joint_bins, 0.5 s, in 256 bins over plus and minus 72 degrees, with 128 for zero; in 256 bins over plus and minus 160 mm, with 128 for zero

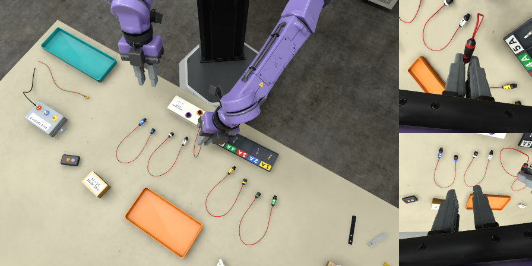R joints 154 49 36 118 -52 -76 86, 498 -244 229, 34 -3 -94, 22 97 5, 24. L joints 101 -9 54 38 -12 -68 52, 631 -109 105, 6 -45 -89, -2 89 -45, 9. Torso joints 702. Camera 931 -84 955, -35 -4 -93, 4 100 -6

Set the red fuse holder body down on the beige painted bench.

128 128 128 128 128 128 128 65 122 113 118 113 114 130 108 0 128
